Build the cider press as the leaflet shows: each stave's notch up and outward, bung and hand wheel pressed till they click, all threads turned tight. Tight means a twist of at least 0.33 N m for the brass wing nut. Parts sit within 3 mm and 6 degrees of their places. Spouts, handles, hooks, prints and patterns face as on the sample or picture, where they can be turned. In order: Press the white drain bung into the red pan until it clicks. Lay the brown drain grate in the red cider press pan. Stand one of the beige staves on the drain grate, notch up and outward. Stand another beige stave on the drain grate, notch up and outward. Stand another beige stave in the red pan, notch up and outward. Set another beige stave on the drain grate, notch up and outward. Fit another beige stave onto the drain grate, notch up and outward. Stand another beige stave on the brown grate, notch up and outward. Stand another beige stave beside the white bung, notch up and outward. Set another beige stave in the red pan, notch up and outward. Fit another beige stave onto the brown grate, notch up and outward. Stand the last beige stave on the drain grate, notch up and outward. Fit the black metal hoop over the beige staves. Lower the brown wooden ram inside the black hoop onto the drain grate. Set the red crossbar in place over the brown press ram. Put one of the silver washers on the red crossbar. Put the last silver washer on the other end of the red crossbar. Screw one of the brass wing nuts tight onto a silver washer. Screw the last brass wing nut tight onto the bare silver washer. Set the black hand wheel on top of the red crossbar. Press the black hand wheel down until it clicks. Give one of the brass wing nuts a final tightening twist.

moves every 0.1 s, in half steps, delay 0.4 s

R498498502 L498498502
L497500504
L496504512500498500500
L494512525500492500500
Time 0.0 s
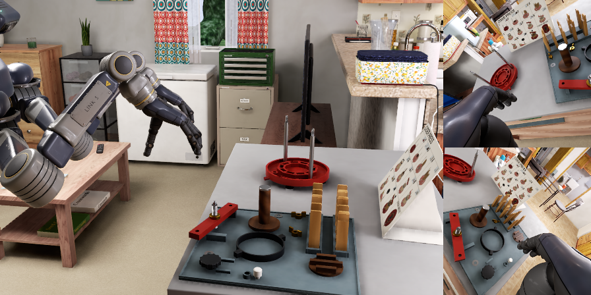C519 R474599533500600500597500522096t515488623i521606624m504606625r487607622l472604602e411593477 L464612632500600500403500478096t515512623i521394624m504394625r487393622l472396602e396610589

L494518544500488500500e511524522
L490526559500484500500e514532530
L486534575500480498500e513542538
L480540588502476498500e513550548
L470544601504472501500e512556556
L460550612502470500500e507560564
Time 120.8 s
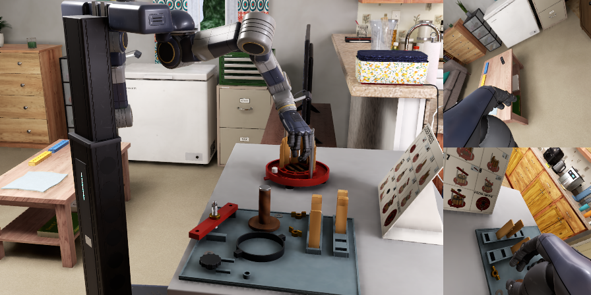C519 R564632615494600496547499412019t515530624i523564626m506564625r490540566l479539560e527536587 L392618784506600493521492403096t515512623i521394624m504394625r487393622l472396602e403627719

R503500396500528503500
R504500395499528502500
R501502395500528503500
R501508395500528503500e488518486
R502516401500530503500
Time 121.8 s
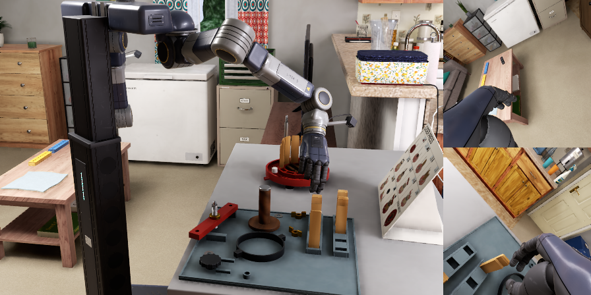C519 R567635559487599501495501400019t515530624i523564626m506564625r490540566l479539560e511539572 L392618784506600493521492403096t515512623i521394624m504394625r487393622l472396602e403627719

R497504500498502499500
hold
hold
hold
hold
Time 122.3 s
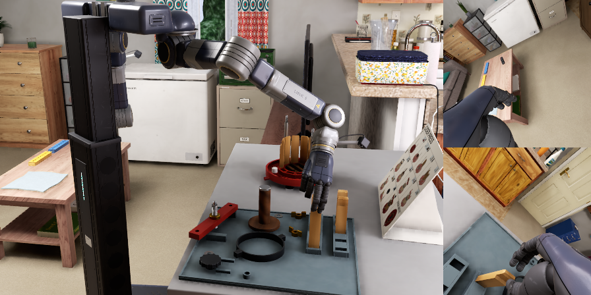C519 R567644550485599504479501402019t515530624i523564626m506564625r490540566l479539560e514550572 L393618784506600493521492403096t515512623i521394624m504394625r487393622l472396602e403627719

hold
R496496502
hold
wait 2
R497510500500498500500
R497520500
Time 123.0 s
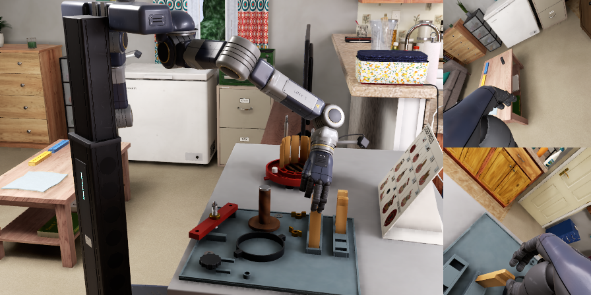C519 R567643551485599503480500402019t515530624i523564626m506564625r490540566l479539560e514549573 L393618784506600493521492403096t515512623i521394624m504394625r487393622l472396602e403627719

R496524502
R497520500t500504500i500495500m500495500e498526499
R497514500t500505500i500494500
R496508499i500494500m500495500
Rt500504500i500494500m500494500
Rt500504500i500494500m500495500
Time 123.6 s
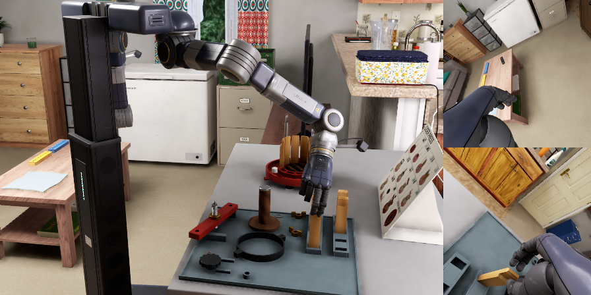C519 R567646551485599503480500402019t515530624i523564626m506564625r490540566l479539560e515552573 L392618784506600493521492403096t515512623i521394624m504394625r487393622l472396602e403627719

Rt500504500i500494500m500494500
Rt500503499i500497499m500498499
R497496500t501510496i499495497m499496497r500500498l500500498
R497482500t502517494i498493497m499494496r500500497l500500497
R497466500t502518493i498492497m499492496l501500497
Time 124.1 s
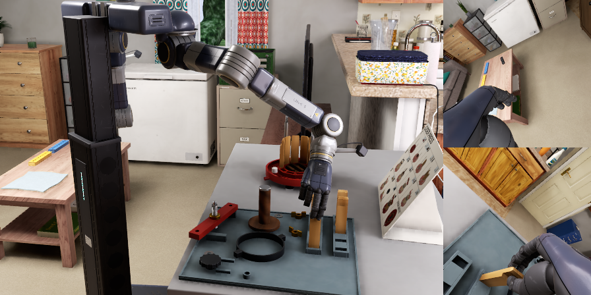C519 R567650551485599503480500402006t515535625i524556626m506556626r490540566l479539560e514555573 L392618784506600493521492403096t515512623i521394624m504394625r487393622l472396602e403627720

R497462500r500500497l501501497
R497466500i498491496r500500497
R497478500t502516494l500500498
Rr500500497l500500498
hold
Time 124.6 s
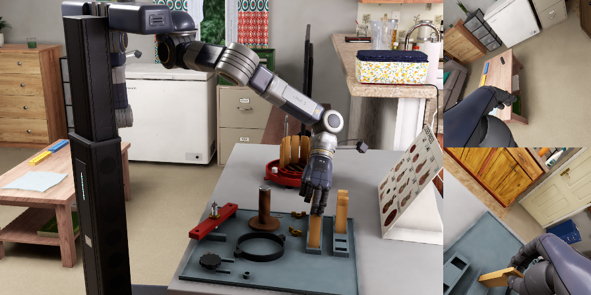C519 R567646551485599503480500402003t515537624i524555626m506555625r490540564l479539557e513553572 L393618784506600493521492403096t515512623i521394624m504394625r487393622l472396602e403627719

Rr500501497l500501498
hold
Re489518492
Rr500501498l500501498e476542485 Le500498497
Re473554486
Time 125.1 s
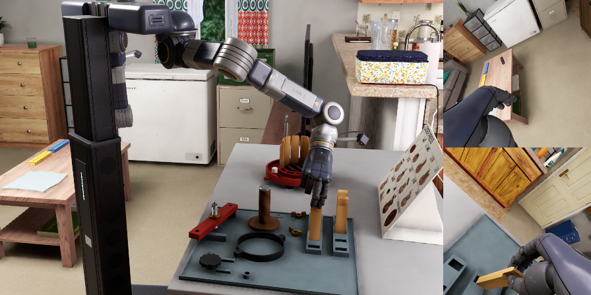C519 R567642551485599503480500402003t515537624i524554625m506555625r490540559l479540554e512550571 L393618784506600493521492403096t515512623i521394624m504394625r487393622l472396602e403627719

R497498500e473560490
Rr500501499e475562494
Re478560499
Re479562505
Re483562510
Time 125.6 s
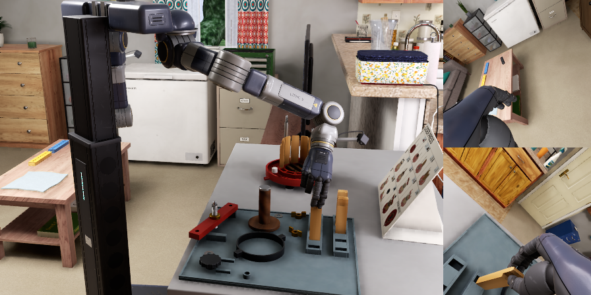C519 R567642551485599503480500402003t515537624i524554625m506555625r490542557l478541551e509557569 L392618784506600493521492403096t515512623i521394624m504394625r487393622l472396602e403627719

Re485560514
Re487558518
Re491558523
R499498502e493556527
Re497546525
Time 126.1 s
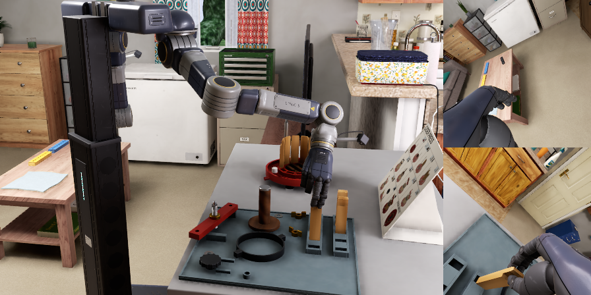C519 R567642551485599503480500402003t515537624i524554625m506555625r490543556l478541551e503574569 L392618784506600493521492403096t515512623i521394624m504394625r487393622l472396602e403627719

R497498500
hold
hold
R497478500500496500500
R497456500500494500500
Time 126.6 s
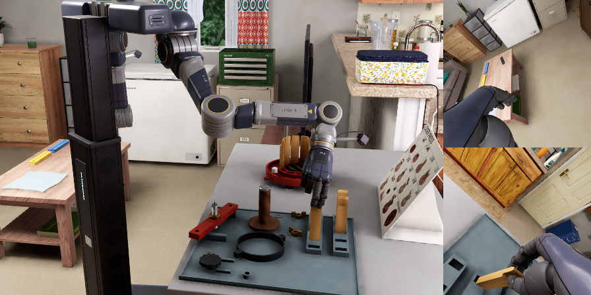C519 R567642551485599503480500402003t515537624i524554625m506555625r490543556l478541551e501589575 L392618784506600493521492403096t515512623i521394624m504394625r487393622l472396602e403627719

R497430500498490499500
R498410503498486499500
R496408519500480500500
R495418538500474500500
R494450560500468500500e488488489
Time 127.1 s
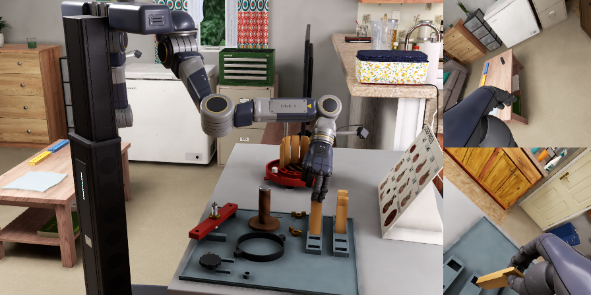C519 R567637551485599503483500402003t515537624i524554625m506555625r490543556l478541551e500588575 L393618784506600493521492403096t515512623i521394624m504394625r487393622l472396602e403627719

R494482577499464502500e488502496
R493500586499464502500e490514503
R493506589500464500500e495516507
R495508590500464500500e498514506
R496508588500464500500
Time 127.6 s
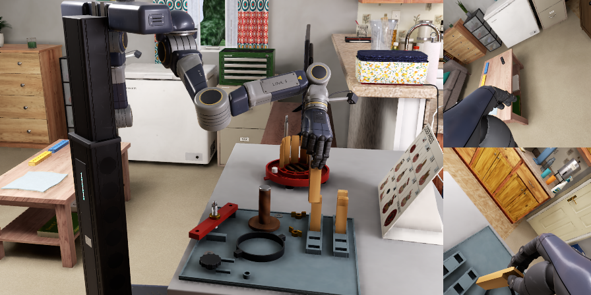C519 R566617561485599498508499400003t515537624i524554625m506555625r490543556l478541551e498583570 L392618784506600493521492403096t515512623i521394624m504394625r487393622l472396602e403627719

R494508587500464500500
R494506587500464500500
R493506589500464500500e513506509
R493506589500466500500e517504510
R493508586500466500500e520506514
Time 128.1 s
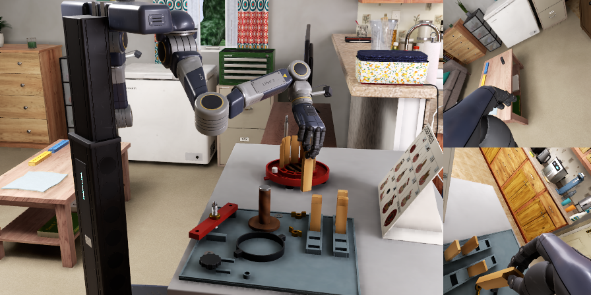C519 R566619584487599492541498409003t515537624i524554625m506555625r490543556l478541551e497586572 L392618784506600493521492403096t515512623i521394624m504394625r487393622l472396602e403627719

R493508586500464500500e523506516
R494506587500464500500e527504517
R494506587501464498500e528504520
R493506586501464498500e529502521
R493506586500464500500e533502523
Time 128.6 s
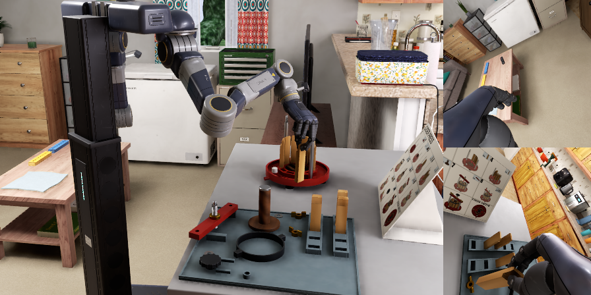C519 R564621608491599487569497428003t515537624i524554625m506555625r490543556l478541551e501589575 L392618784506600493521492403096t515512623i521394624m504394625r487393622l472396602e403627719

R493506586500464500500e535500527
R494508587500464500500e535500530
R494508587500464500500e535500530
R493506586501464498500e534500534
R493506586501464498500e534498534
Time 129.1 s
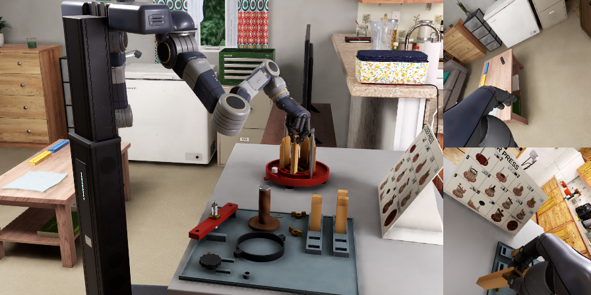C519 R564623630495599484588496452003t515537624i524554625m506555625r490543556l478541551e509589581 L392618784506600493521492403096t515512623i521394624m504394625r487393622l472396602e403627719

R493506586501464498500
R493506586500464500500
R494508584500464500500
R495512583501464498500e528494537
R494520580501464498500e524496535
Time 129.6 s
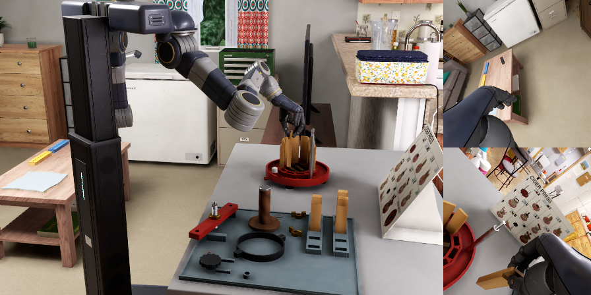C519 R563625656502599484599496488003t515537624i524554625m506555625r490543556l478541551e519589590 L392618784506600493521492403096t515512623i521394624m504394625r487393622l472396602e403627719

R494534570501466498500e513504529
R495548555503470500500e503510520
R495546531503480500500
R496538512501490498500
R497522500500496500500
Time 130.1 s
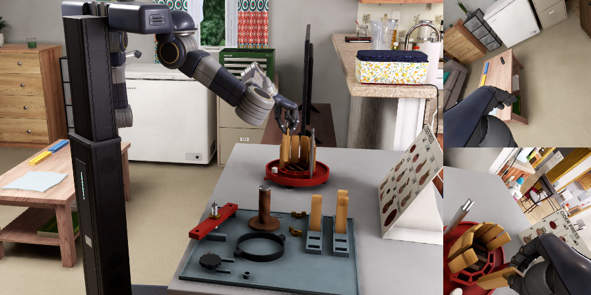C519 R562630679508599485597495522003t515537624i524554625m506555625r490543556l478541551e527588601 L392618784506600493521492403096t515512623i521394624m504394625r487393622l472396602e403627719

hold
hold
hold
R498500499501498498500
R498502499
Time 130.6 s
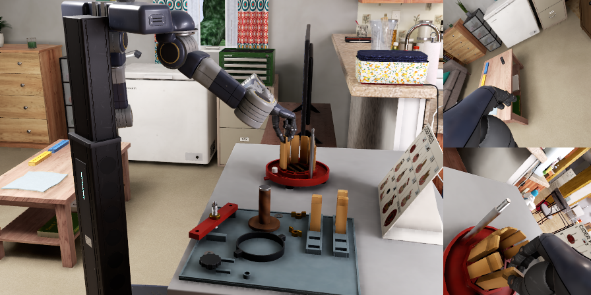C519 R561639686510599486594495535003t515537624i524554625m506555625r490543556l478541551e527591604 L392618784506600493521492403096t515512623i521394624m504394625r487393622l472396602e403627719

R498506499
R498510499502500501500
R498512499
R498512499
hold
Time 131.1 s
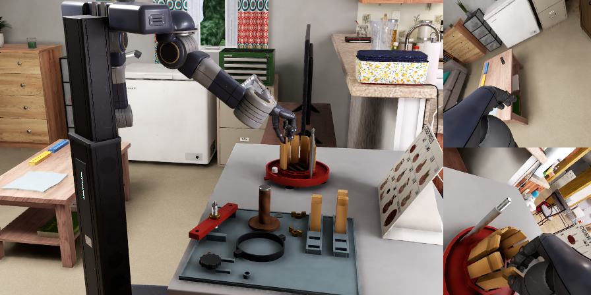C519 R561640685511599487593495536003t515537624i524554625m506555625r490543556l478541551e527591603 L392618784506600493521492403096t515512623i521394624m504394625r487393622l472396602e403627719

Rt501516495i498490496
hold
hold
R498504499
R498508499t501512496i498493497m500494497
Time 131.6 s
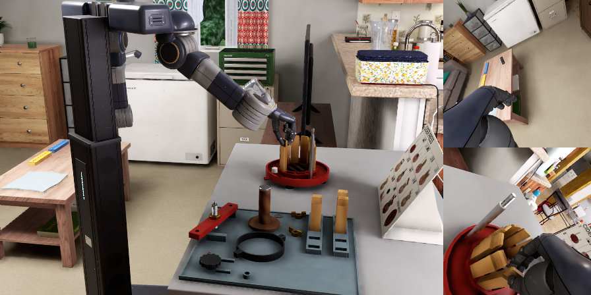C519 R561643685510599488593495536003t515537624i524554625m506555625r490543556l478541551e525593603 L392618784506600493521492403096t515512623i521394624m504394625r487393622l472396602e403627719

R498508499t500504499i499498499m500498499
R498504499t500499500i500501500m500501500
Rt500498500i500502500m500502500
Rt500497500i500503500m500503500
Rt500496500i500504500m500504500
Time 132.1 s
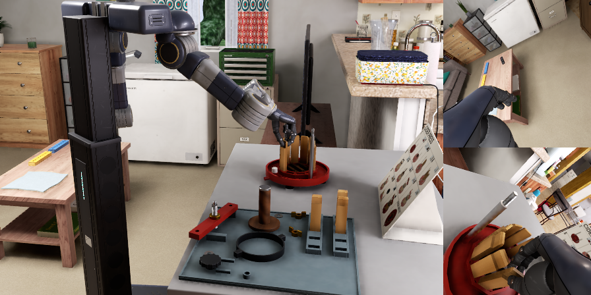C519 R561644685510599488593495536003t514537624i524554625m506555625r490543556l478541551e525593603 L392618784506600493521492403096t515512623i521394624m504394625r487393622l472396602e403627719

Rt500494500i500507500m500506500r500500503l500500503
Rt501496500r500499504l500499503
Rt501498500r500498507l501498506
R498496499r500499504l500499504
R498478499r500500504l500500503
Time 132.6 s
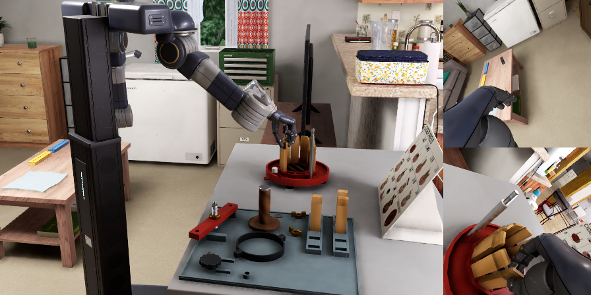C519 R561644685510599488593495536012t514532624i524559625m506560626r490543556l478541551e525593603 L392618784506600493521492403096t515512623i521394624m504394625r487393622l472396602e403627719

R498454499r500500502l500500502e514478500
R497426498r500500502e522466501
R499408492500498500500r500500502e521462495
R508412469500492500500r500500502l501500501e506460467
R517428438500484500500r500499501e483458431
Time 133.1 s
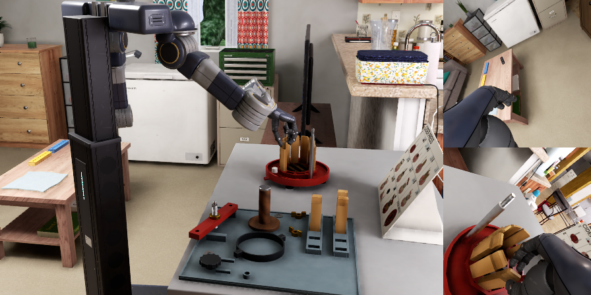C519 R561641685510599488593495536019t515529624i524564625m506563626r490541563l478540557e525593603 L392618784506600493521492403096t515512623i521394624m504394625r487393622l472396602e403627719

R523460413499476502500
R528490399499472502500l500499501
R530504393499470502500e415472402
R530506393499470502500e416464415
R529506395499470502500e422458430
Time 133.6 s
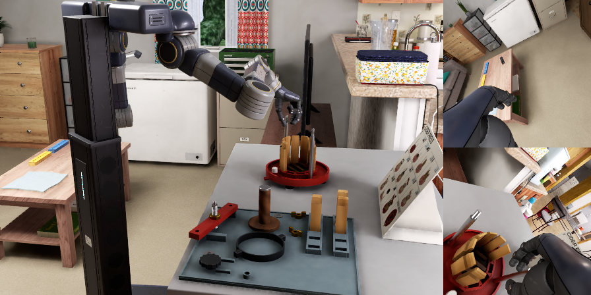C519 R564621677511599488590495544019t515529624i524564625m506563626r490540566l479540559e527582595 L392618784506600493521492403096t515512623i521394624m504394625r487393622l472396602e403627719

R529506395499470502500
R530506396499470502500
R530506396500470500500
R528506399500470500500e466486483
R526504403499470502500e486454485
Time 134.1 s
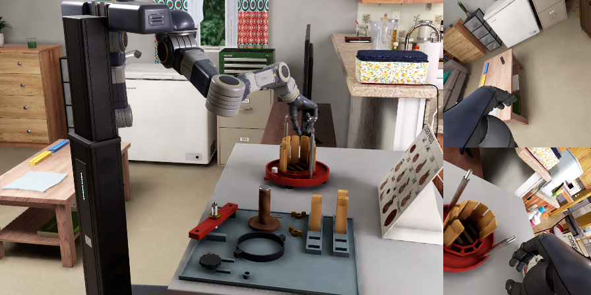C519 R572622651512599490576497565019t515529624i524564625m506563626r490540566l479539560e506574571 L392618784506600493521492403096t515512623i521394624m504394625r487393622l472396602e403627719

R527504401497470500500e503456492
R529504398497470500500e509492501
R529504398499468502500e517520510
R529506398500468500500e528520515
R528514399498470499500e542512520
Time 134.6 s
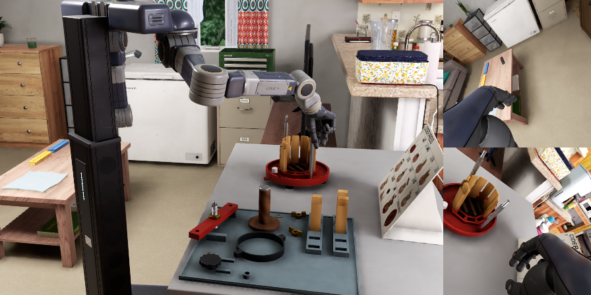C519 R580624623513599493556498583019t515529624i524564625m506563626r490540566l479539560e495565564 L392618784506600493521492403096t515512623i521394624m504394625r487393622l472396602e403627719

R527526404497472500500
R520552428497480500500
R510576458498488499500
R501572481
R497552493
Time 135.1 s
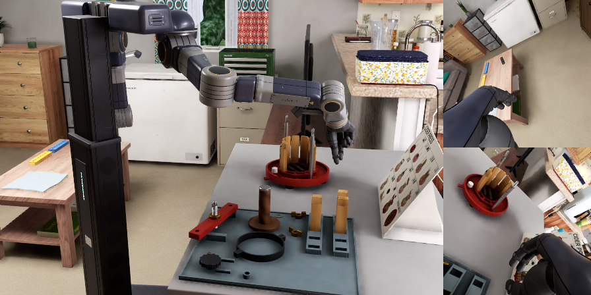C519 R589626595514599497531499595019t515529624i524564625m506563626r490540566l479539560e501567566 L392618784506600493521492403096t515512623i521394624m504394625r487393622l472396602e403627719

R497526498
R497508500
hold
R497498500
hold
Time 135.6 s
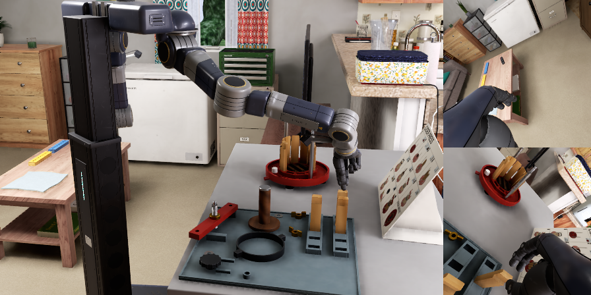C519 R592643584515599498520499598019t515529624i524564625m506563626r490540566l479539560e510575574 L393618784506600493521492403096t515512623i521394624m504394625r487393622l472396602e403627719

R497506500
R497516500e507500505
R497522500
R496520499t500503500i500497500m500497500
R496514502t500506500i500495500m500494500
R497508500i500495500
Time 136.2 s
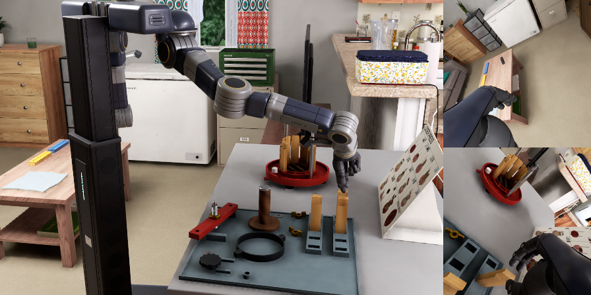C519 R592644584515599497520500598019t515529624i524564625m506563626r490540566l479539560e511576575 L393618784506600493521492403096t515512623i521394624m504394625r487393622l472396602e403627719

R497504500t500505500i500494500m500494500
Rt500505500i500495500m500494500
Rt500505500i500494500m500494500
Rt500502499i499498499m500498499
Rt501509496i499496498m500496497r500500499l500501499
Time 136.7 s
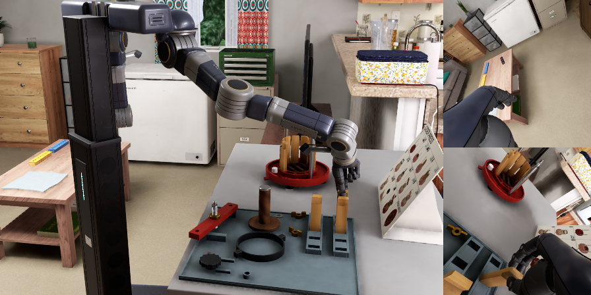C519 R592649584515599497520500598010t515534625i524559626m506559626r490540566l479539560e512577576 L393618784506600493521492403096t515512623i521394624m504394625r487393622l472396602e403627719

Rt502516494i498494497m500494496r500500497l501500497
R498492499t502519493i498492497m499492496
R497476500r500500497l501500497
R497462500m499492496r500500497l501500497
R497460500
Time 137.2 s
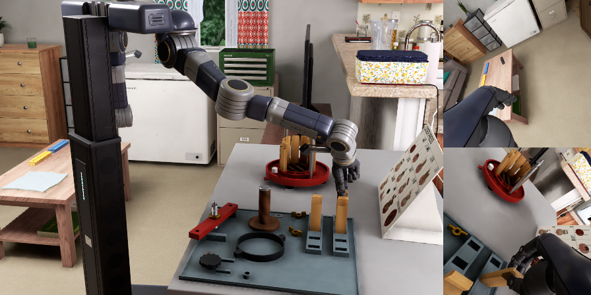C519 R592650584515599497520500598004t515536624i524555625m506555626r490540565l479539559e512577576 L392618784506600493521492403096t515512623i521394624m504394625r487393622l472396602e403627719

R496468499t502517494r500500497l500500498
R497482500
Rr500500497l500500498
hold
hold
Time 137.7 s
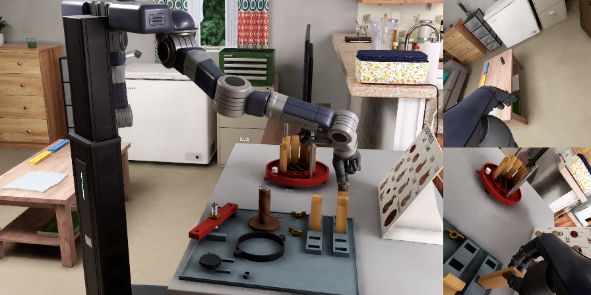C519 R592643584515599497520500598003t515537624i524555625m506555625r491540561l480539555e510575574 L392618784506600493521492403096t515512623i521394624m504394625r487393622l472396602e403627719

R496478502t501516494r499501499l500501499
R494456508
R492434529500498500500e485468480
R487426552500494500500r500502499l500501499e484462478
R483430572500492500500e486468482
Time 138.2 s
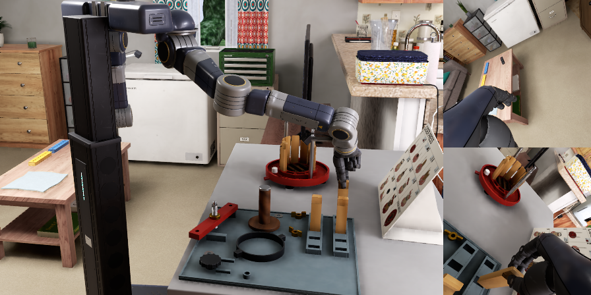C519 R592641584515599497520500598003t515537624i524556625m506555625r491540558l479539553e510574574 L393618784506600493521492403096t515512623i521394624m504394625r487393622l472396602e403627719

R481442585502492501500e491474489
R481450592502490501500
R480456596502490501500r499501499l500501500
R479456598503490500500e509480501
R477458597501490498500
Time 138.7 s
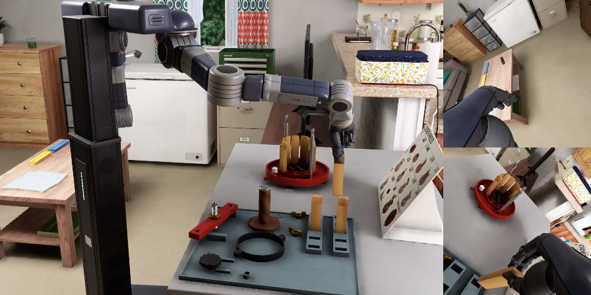C519 R590626595515599497517500599003t515537624i524555625m506555625r490542557l478541551e506566569 L392618784506600493521492403096t515512623i521394624m504394625r487393622l472396602e403627719

R478458595500490500500
R478456595502490501500e525476513
R480456596503490500500e532472518
R478458595503490500500
R478458595503490500500
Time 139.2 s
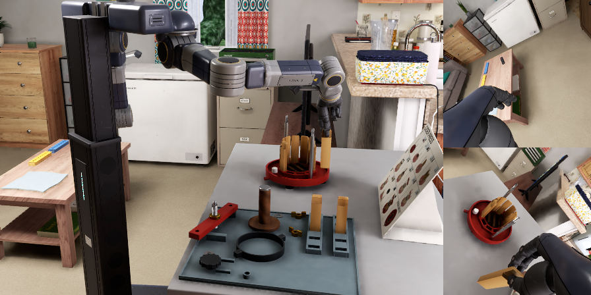C519 R585613623515599499507500600003t515537624i524555625m506555625r489543556l478542551e507561569 L393618784506600493521492403096t515512623i521394624m504394625r487393622l472396602e403627719

R480458596500490500500e541472529
R479462598500490500500e542474535
R479470598503490500500e544482541
R481500592503492500500e541496542
R482534580502492501500e538512540
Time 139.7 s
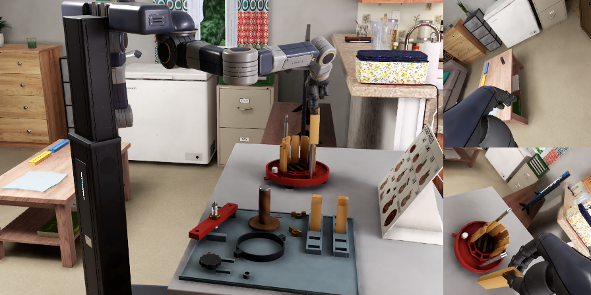C519 R580601650514599502497498600003t515537624i524555625m506555625r489543556l478542551e516555574 L392618784506600493521492403096t515512623i521394624m504394625r487393622l472396602e403627720

R487570552e525536530
R493594524501498498500e510548514
R495604507e501558508
R498604499e499560509
R500600497e497556510
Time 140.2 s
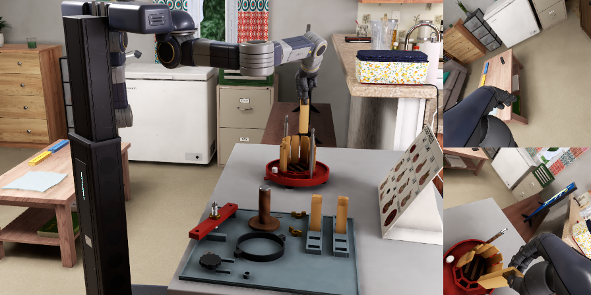C519 R575602674513599504489498599003t515537624i524555625m506555625r489543556l478542551e527551585 L392618784506600493521492403096t515512623i521394624m504394625r487393622l472396602e403627719

R497592498e496552512
R497568500e497538510
R497544500
R496520499
hold
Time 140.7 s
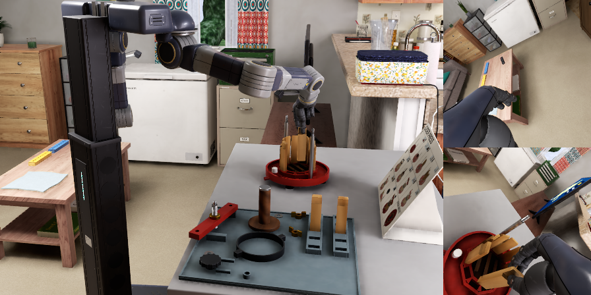C519 R575631676514599504489497599003t515537624i524555625m506555625r489543556l478542551e528566588 L392618784506600493521492403096t515512623i521394624m504394625r487393622l472396602e403627719

R498498499
hold
hold
R497500500
R500502500
R500506500
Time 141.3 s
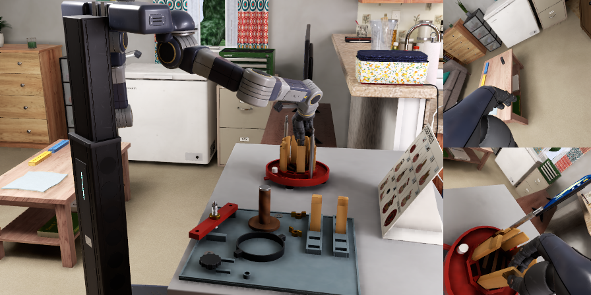C519 R575639676514599504489497599003t515537624i524555625m506555625r489543556l478542551e527572589 L392618784506600493521492403096t515512623i521394624m504394625r487393622l472396602e403627719

R497510500
R496512499
R498510499
hold
hold
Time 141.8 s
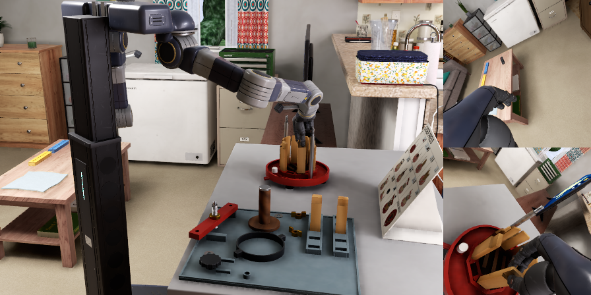C519 R575641676514599504489497599003t515537624i524555625m506555625r489543556l478542551e527573590 L392618784506600493521492403096t515512623i521394624m504394625r487393622l472396602e403627719

hold
R497504500
R497508500t500512496i499494498m500494497
R498508499t500504499i500498499m500498499
Rt500499500i500501500m500501500
Rt500498500i500502500m500502500
